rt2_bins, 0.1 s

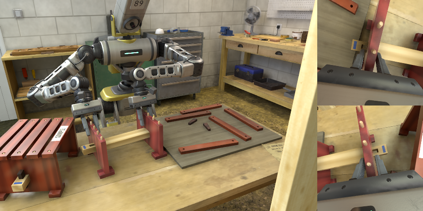R 439 -275 122, 61 7 -79, 11 -99 -1, 29. L 432 -47 113, 32 3 -95, 11 -99 0, 32. Base. Camera 1318 -362 580, -85 36 -38, 39 92 -2

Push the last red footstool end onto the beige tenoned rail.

0 128 128 128 128 128 128 163 128 128 128 128 128 128 163 128 128 128
